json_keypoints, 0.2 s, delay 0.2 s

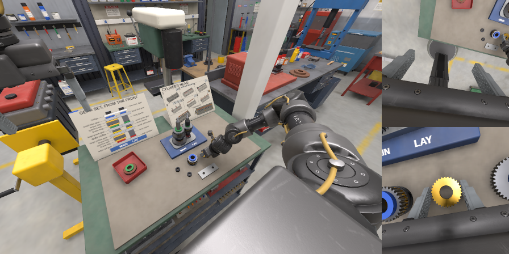R 488 -419 29, 50 -1 -87, -2 -100 0, 55. L 454 56 555, 0 0 -100, 0 -100 0, 110. Base. Head -35 43. Camera 118 -48 723, 60 -42 -68, -57 -82 0
{"right": {"points": [428.1, -417.7, 133.1, 489.0, -381.4, 29.3, 487.3, -456.5, 29.2]}, "left": {"points": [453.9, 56.1, 674.8, 453.9, -8.9, 554.8, 453.9, 121.1, 554.8]}, "base": [0.0, 0.0, 0.000], "head": [-0.610, 0.749]}

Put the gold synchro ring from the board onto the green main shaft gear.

{"right": {"points": [429.4, -417.9, 157.2, 490.1, -386.4, 53.3, 488.6, -451.9, 53.2]}, "left": {"points": [454.0, 55.9, 674.7, 454.1, -9.1, 554.8, 454.0, 120.9, 554.7]}}
